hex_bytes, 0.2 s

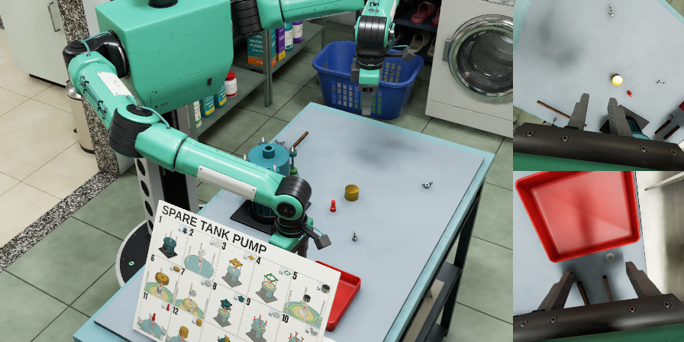R 37 1048 984, -1 100 0, -59 -1 -80, 83. L 249 864 1363, 0 100 0, -16 0 -99, 30. Base. Camera 1123, -2 61 79, 100 4 0

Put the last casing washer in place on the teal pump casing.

7F77EE8E38008008003F27FE7FC7FE800800800BA3800800800
